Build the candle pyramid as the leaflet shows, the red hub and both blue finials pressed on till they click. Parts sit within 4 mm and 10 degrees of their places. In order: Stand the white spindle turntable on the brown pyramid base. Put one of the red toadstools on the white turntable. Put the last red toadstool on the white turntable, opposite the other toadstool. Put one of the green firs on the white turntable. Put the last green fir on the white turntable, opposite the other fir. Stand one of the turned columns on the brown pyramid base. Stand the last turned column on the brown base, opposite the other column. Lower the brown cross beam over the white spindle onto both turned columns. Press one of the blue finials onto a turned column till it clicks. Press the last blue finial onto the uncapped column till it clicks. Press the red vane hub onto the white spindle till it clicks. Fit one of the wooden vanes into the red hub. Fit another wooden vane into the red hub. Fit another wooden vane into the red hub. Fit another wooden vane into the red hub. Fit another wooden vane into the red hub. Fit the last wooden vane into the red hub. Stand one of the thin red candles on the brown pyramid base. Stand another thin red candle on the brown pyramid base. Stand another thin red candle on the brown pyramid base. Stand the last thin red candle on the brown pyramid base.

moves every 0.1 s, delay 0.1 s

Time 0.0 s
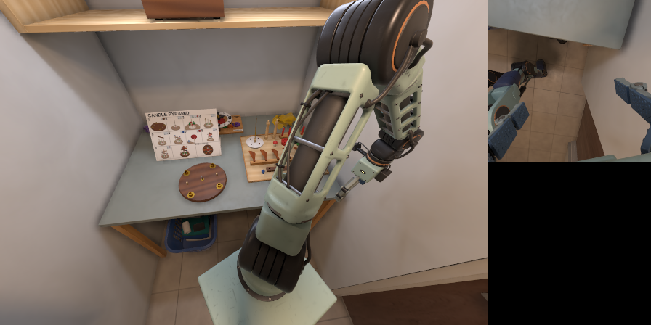C548 R605639334500600500584500554138e540514310

hold
R497499505
R492498513501501500460
R484495525502504501460
R476493536503508502460
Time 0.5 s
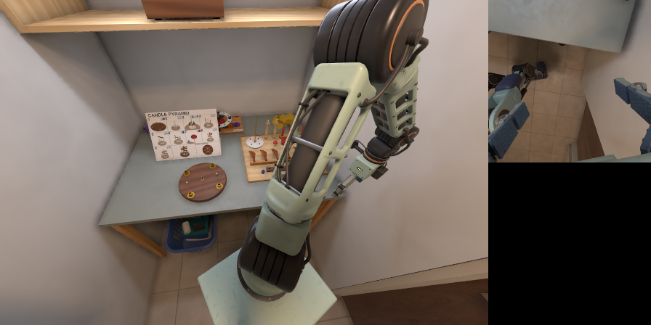C548 R601638339499600501586500552129e538514311

R471492545504509503460
R469492546505509503460
R469492548506510502460
R469492547505510502460
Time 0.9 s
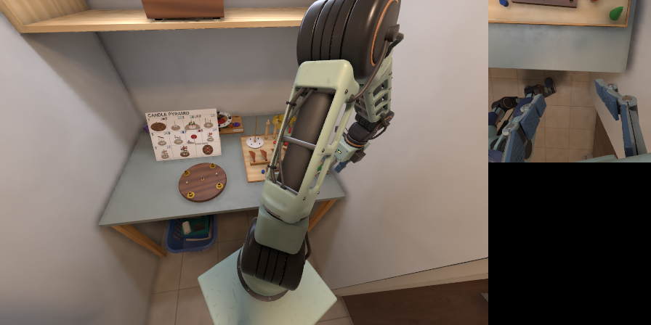C548 R590635356497600507591500541080e533514312

R469492548505510502460
R469493548506510502471
R469493548506510502500e484503509
R469494547506510502500e483504511
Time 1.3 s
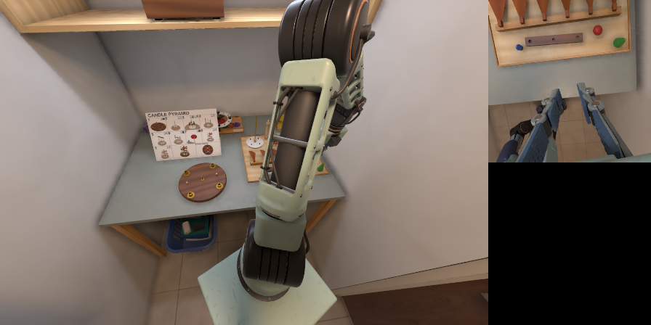C548 R575631379496599516597500524030e525515316

R469495547506510501500
R470496547506510501500
R470496547506510501500
R470497547506509501500
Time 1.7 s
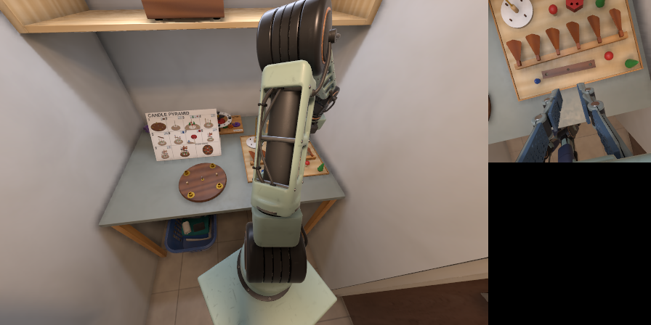C548 R563630397497597523599500511030e520517320

R469497548506509500500
R470498547506510500500
R470500547506510500500
R470501547506510500500
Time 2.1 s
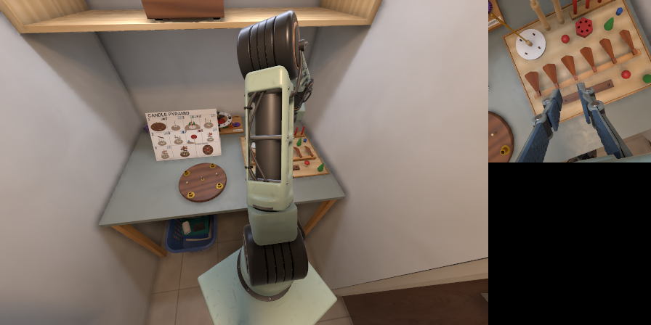C548 R548629421502595532600500494030e510523329

R470501547506510499500e475521518
R469502547507510499500e473525519
R469503547506509499500
R471503547506510499500
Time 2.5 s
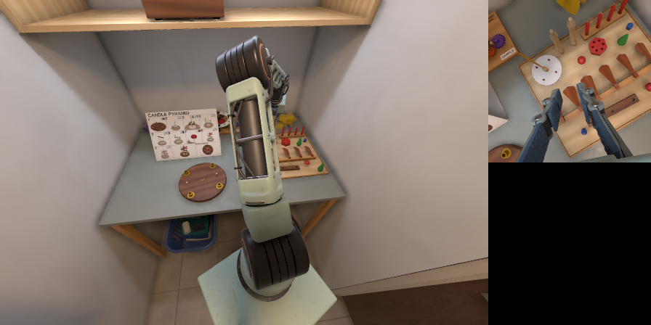C548 R536629438507592538598500481030e502531335

R471503547506510499500
R470504548506510498500
R472505544506509498500
R475506539505508499500
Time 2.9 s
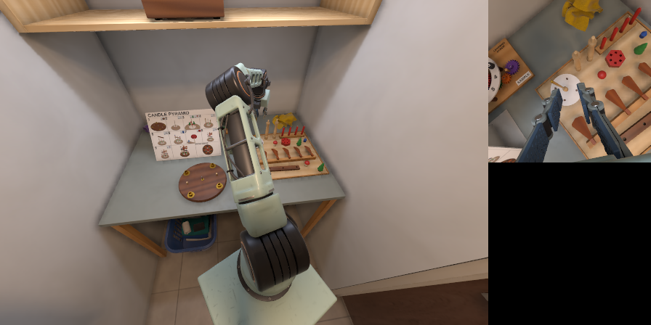C548 R523631459516589543594499467030e492547344

R483508527504505499500
R492511514
R498509505
hold
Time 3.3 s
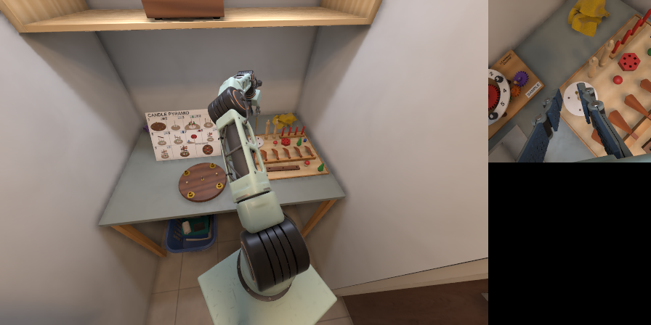C548 R517635469520587546592500461030e491562350

hold
hold
R501500501
R505503502
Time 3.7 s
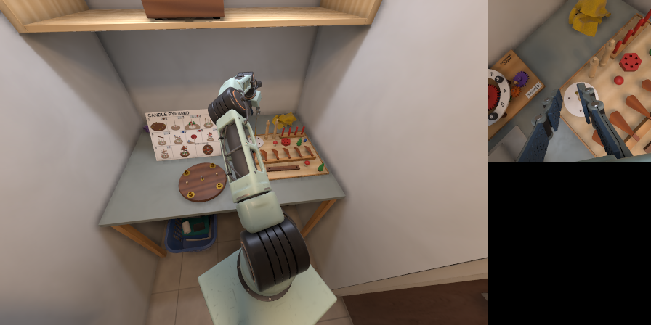C548 R517635469519587546592500461030e490561350

R510509502500501500500
R509520501
R504531501500501501500
R500534500
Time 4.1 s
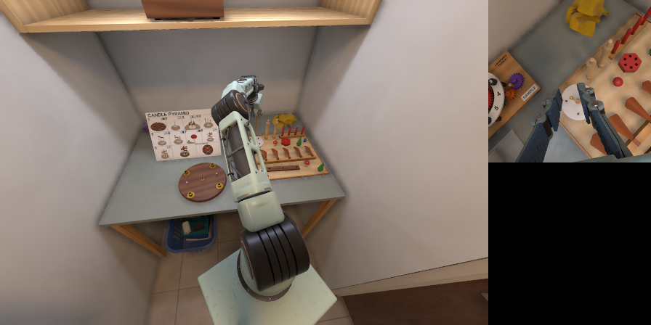C548 R520641469520587546592500460030e492564352

R500530500501500500486
R500520500
R500513500500500500500
R500506500
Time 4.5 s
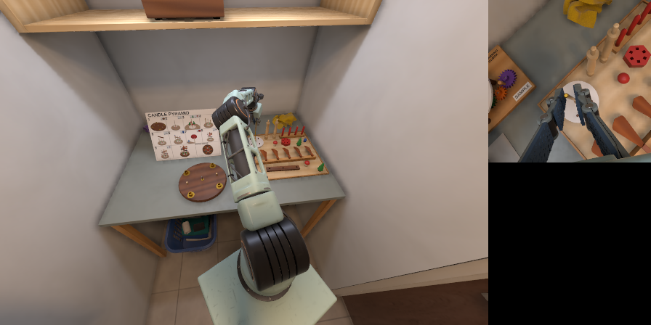C548 R520653469520586546592501460016e492569353

hold
R499500500500500500484
R500499500
hold
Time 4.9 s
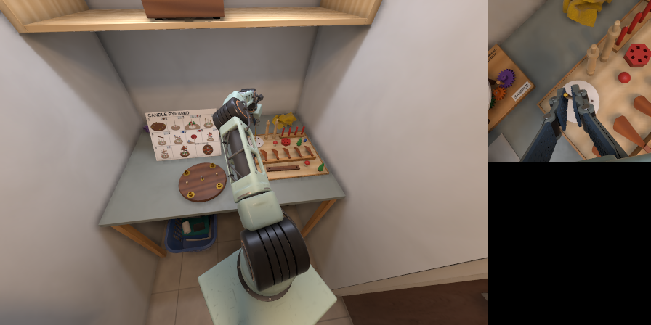C548 R520654469520587546592501460006e492570353

hold
hold
hold
hold
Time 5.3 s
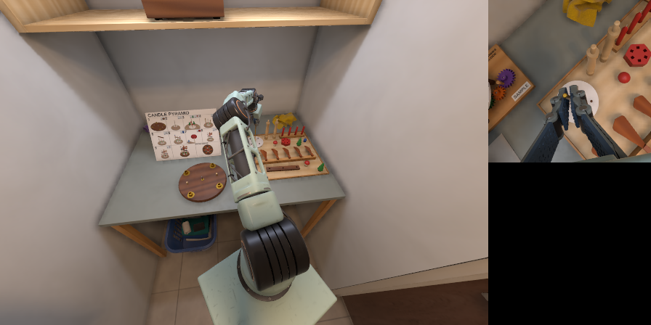C548 R520654469520587546592501460005e492570353

hold
R498493499
R496486496e492491496
R487482487500499500500
R476483476500498500500
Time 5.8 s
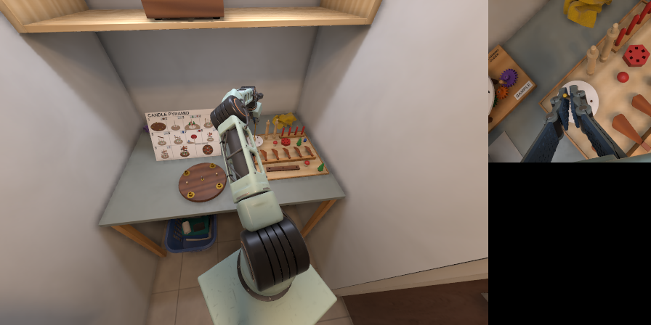C548 R518649467519587546592501460005e488565351

R467485467500497500500
R463487463499497499500
R462489462499497499500
R463489463499497500500
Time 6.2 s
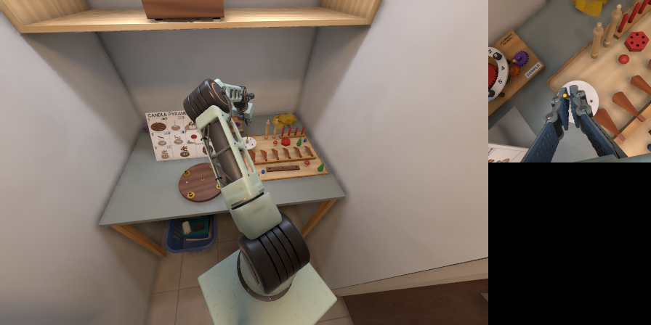C548 R502644452517586548594501465005e475550338

R463489462499496500500
R462489461499496500500
R462491461499497500500e478480465
R462493461499497500500e478484465
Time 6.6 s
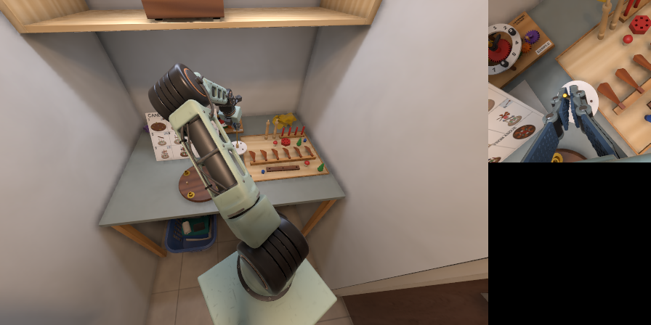C548 R486639435514586548596501470005e466538323

R463495461499497500500
R463496461499497500500
R462498460499496500500
R462500460500496500500
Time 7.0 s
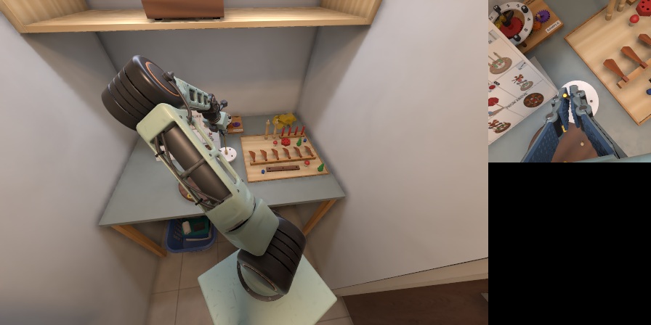C548 R470637418512587549597501476005e459532308

R463501461500497500500
R463502460499497500500
R463503460499496500500
R464504461500496500500
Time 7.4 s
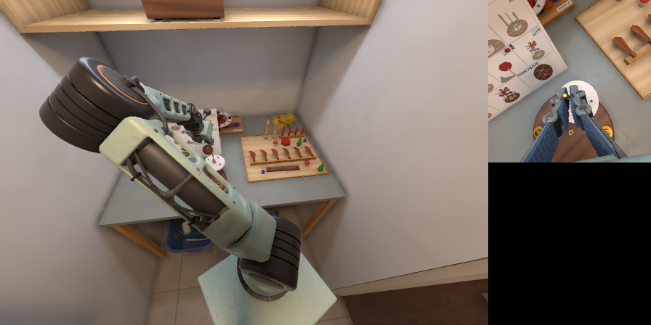C548 R456638402509587549598501480005e455530296

R467505464500497500500
R473505469499498499500e487506471
R481504478
R488503486
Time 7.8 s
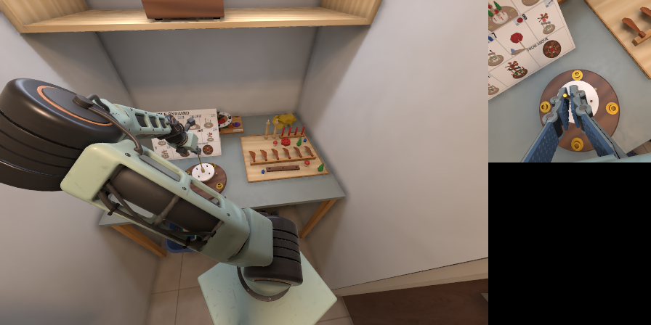C548 R442640387508587549599500484005e449531280

R494501494
hold
hold
hold
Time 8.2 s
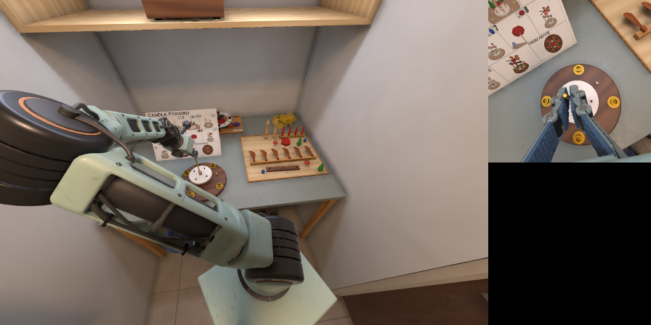C548 R441640385508587549599500484005e448531278

R501501500
R501503500501499500500
R501505500
R501505500
R501505500
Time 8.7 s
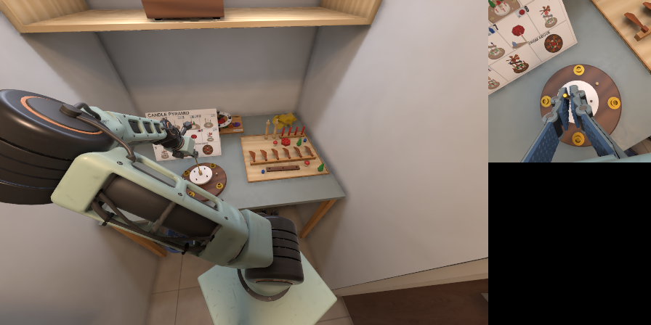C548 R441642385507586550599500485005e448531279

R501505500
R500506499
R500506499
R500500500
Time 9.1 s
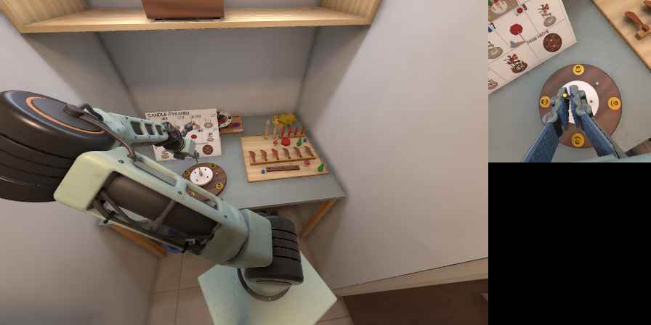C548 R441643386507586550599500485005e448532280

hold
hold
hold
R499500499
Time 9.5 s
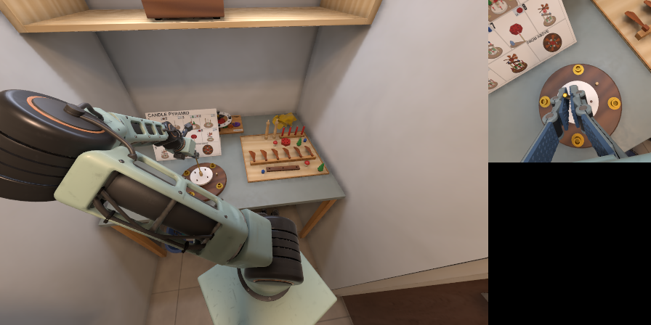C548 R441643386507586550599500485005e448532280

hold
hold
R499500499
R499502498
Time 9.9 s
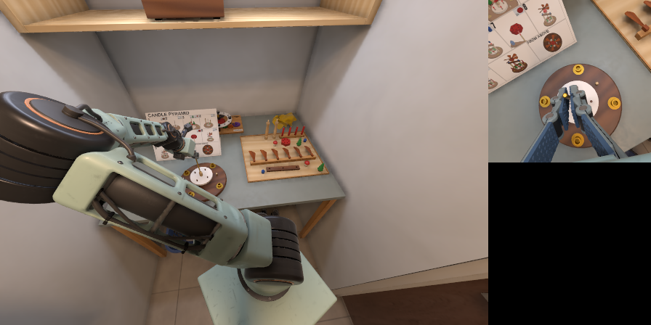C548 R441643385508586550599500485005e448532279

R500504498
R500506499
R500500500
hold
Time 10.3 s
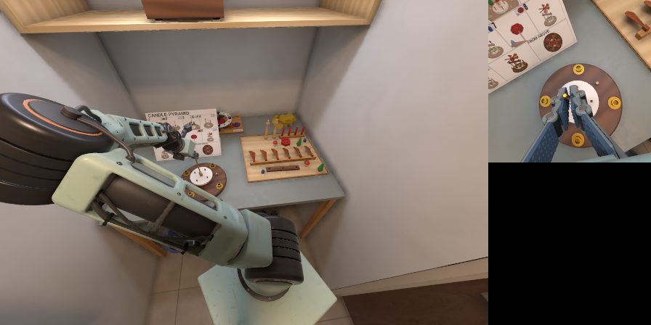C548 R441643385508586551599500485005e447532279

hold
hold
hold
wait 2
R501501501499501500500
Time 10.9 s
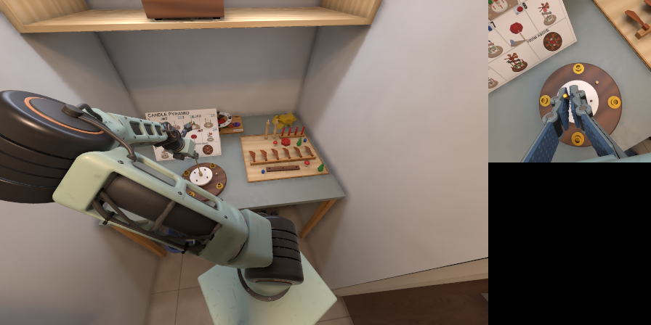C548 R441643385507586550599500485005e448532279

R501502501
R501505500
R500507499
R500500500
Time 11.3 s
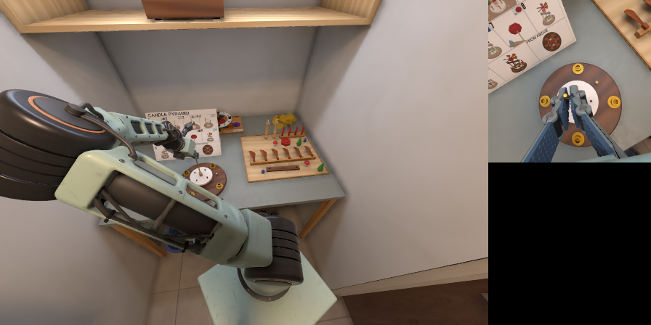C548 R441643386508587549599501484005e448532280

hold
hold
R500500499
hold
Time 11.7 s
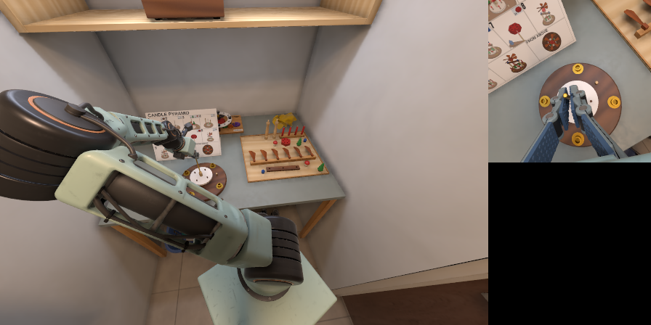C548 R441643385508587549599500484005e448532280

hold
hold
R500500500500500499500
R500502499
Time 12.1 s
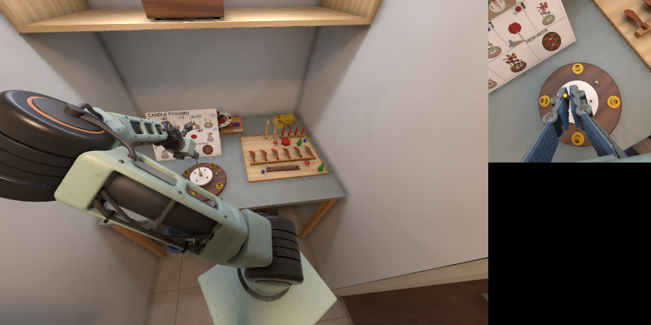C548 R441644385508587549599499484005e448532279

R499504499
R500505500
R501505500
R500505500
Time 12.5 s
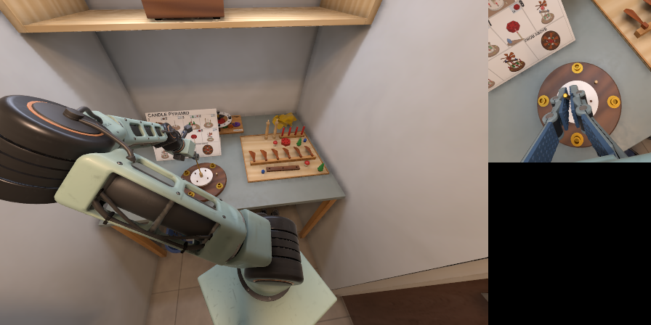C548 R441645385509587549599499484005e447533280

R500505500
R500506500
R500506500
R500505500
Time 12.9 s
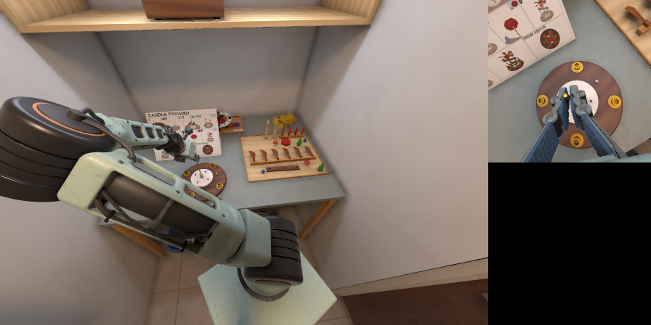C548 R441648385509587549599499484005e446535281

R500505500
R500505500
R500504500
hold
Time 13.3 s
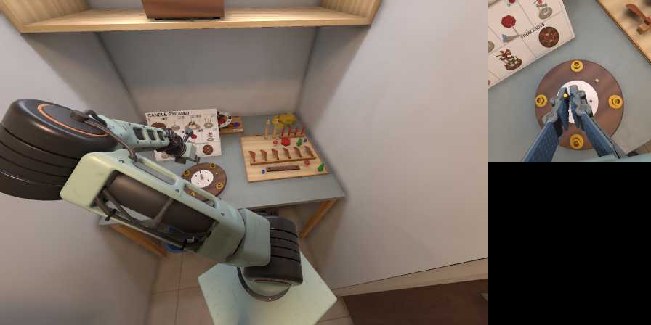C548 R441650385509587549599499484005e446535282

hold
R500501499500500500516
hold
hold
hold
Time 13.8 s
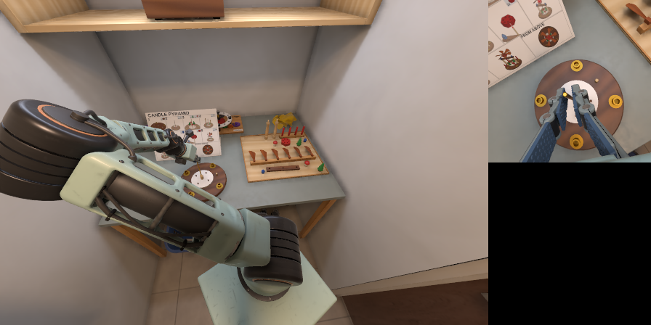C548 R441650385509587549599499484017e446535282

R500497501
R500491501
R500485503
R502485510
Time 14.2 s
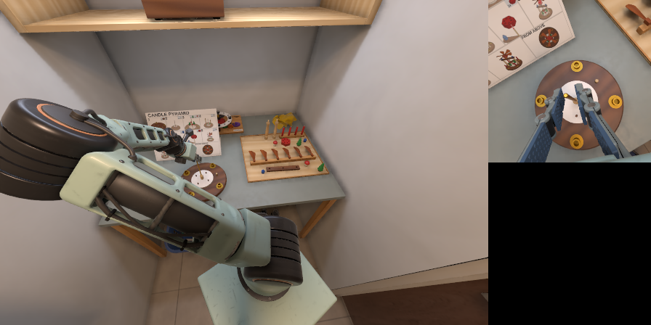C548 R441649385509587549599499484022e446535281

R505490521
R508498536499501500500
R509503547499502500500
R510506551499502500500
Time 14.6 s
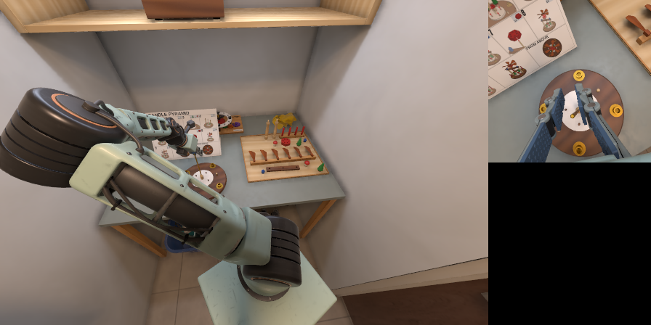C548 R443644394509587549599499483022e447535288

R512505552499502501500
R517506550499502501500
R522508547500502501500
R528510542500502501500
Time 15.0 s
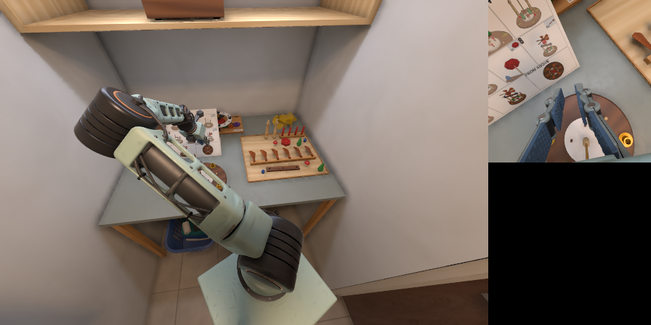C548 R449647416511588546598499480022e449543307

R535511537500502501500
R540512533500502501500e519512532
R543512528500502501500
R545513524500502500500
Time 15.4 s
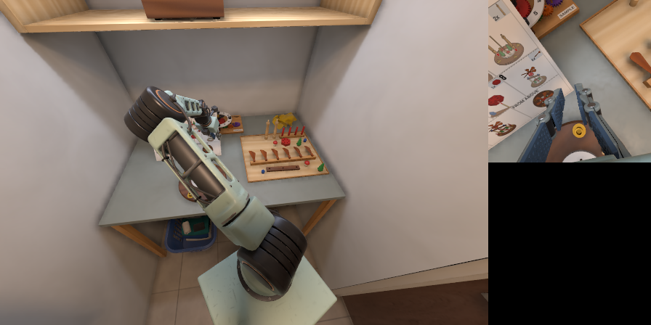C548 R465652434512589545597499476022e459551326

R548512522500503500500
R547513519500503501500
R548513517500502501500
R549513515500502500500
